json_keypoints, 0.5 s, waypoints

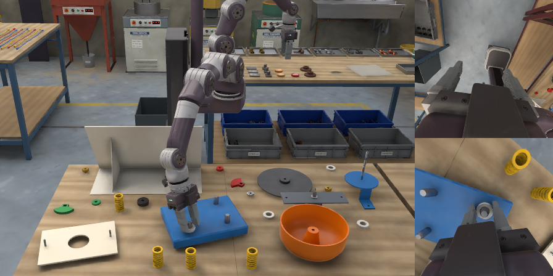R -99 -715 63, 22 -22 -95, -71 -71 -1, 39. L 398 301 333, 0 0 -100, 0 -100 0, 94. Base. Camera -109 -1802 914, 5 89 -45, 100 -5 2
{"right": {"points": [-125.4, -689.5, 177.0, -77.8, -694.7, 63.2, -119.4, -736.2, 62.8]}, "left": {"points": [398.4, 300.6, 453.3, 398.3, 243.7, 333.2, 398.4, 357.7, 333.3]}, "base": [0.0, 0.0, 0.000]}

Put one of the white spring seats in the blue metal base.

{"right": {"points": [-125.3, -689.5, 173.1, -81.3, -698.2, 59.1, -115.8, -732.7, 58.9]}, "left": {"points": [399.1, 300.0, 453.0, 398.9, 243.0, 333.0, 399.0, 357.0, 333.0]}, "base": [-0.2, 0.2, 0.000]}
